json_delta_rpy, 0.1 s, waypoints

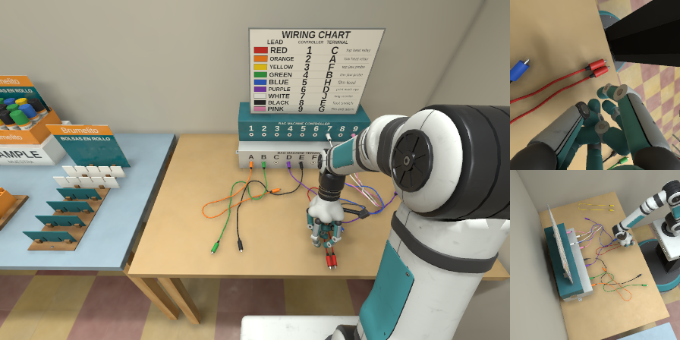R 383 -15 899, -37 3 -93, -21 97 11, 21, tips 0 24 107, 19 -6 147, 12 16 147, 5 -9 126, 23 9 80. Base. Head 0 45. Camera 23 187 1557, 71 0 -71, 0 -100 0

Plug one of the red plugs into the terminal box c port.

{"arm": {"position": {"x": 0.3, "y": 0.3, "z": 0.5}, "rotation": {"roll": 0.0, "pitch": 0.0, "yaw": -0.4}, "grip": 0.15, "thumb": {"thumb_x": 0.0, "thumb_y": 3.7, "thumb_z": -7.3}, "index": {"index_x": -6.6, "index_y": 2.8, "index_z": -0.7}, "middle": {"middle_x": -4.7, "middle_y": -6.2, "middle_z": -0.7}, "ring": {"ring_x": 6.7, "ring_y": -6.6, "ring_z": -11.2}, "little": {"little_x": -2.1, "little_y": -2.8, "little_z": 13.7}}, "head": {"pan": -0.5, "tilt": 0.4}}
